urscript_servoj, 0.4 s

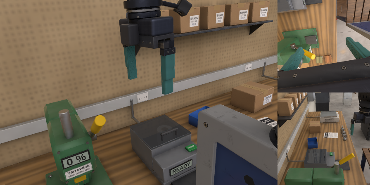R joints -102 18 28 74 -9 90 123, -236 505 1374, 1 1 -100, 11 -99 -1, 110. Camera -429 153 1508, 40 84 -37, 88 -46 -8
servoj([-1.7889, 0.3112, 0.4916, 1.2944, -0.1567, 1.5662, 2.1468])
rq_move(0)

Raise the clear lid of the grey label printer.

servoj([-1.6889, 0.3421, 0.5121, 1.3792, -0.2150, 1.4423, 1.7562])
